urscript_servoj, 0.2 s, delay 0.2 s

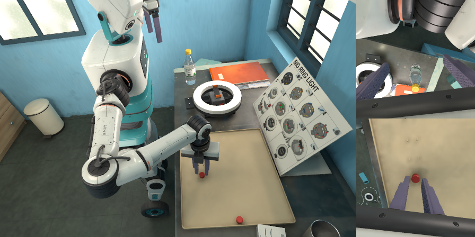R joints 100 89 -109 125 -95 83 -39, 326 -394 47, 0 0 -100, 96 -27 0, 28. L joints 133 59 -69 132 -31 111 -69, 184 223 342, 0 0 -100, -35 94 0, 128. Torso joints 405. Base. Camera 294 -822 789, -4 70 -71, 99 -6 -11
servoj([1.7444, 1.5619, -1.9012, 2.1801, -1.6609, 1.4401, -0.6757]) # right
rq_move(200) # right
servoj([2.3184, 1.0214, -1.1980, 2.3020, -0.5324, 1.9435, -1.2018]) # left
rq_move(0) # left
set_torso([0.405])
set_base([0.000, 0.000, 0.0000])

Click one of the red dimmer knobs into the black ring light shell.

servoj([1.6997, 1.5490, -1.9273, 2.1660, -1.6987, 1.3798, -0.6706]) # right
set_base([0.000, 0.000, -0.0002])
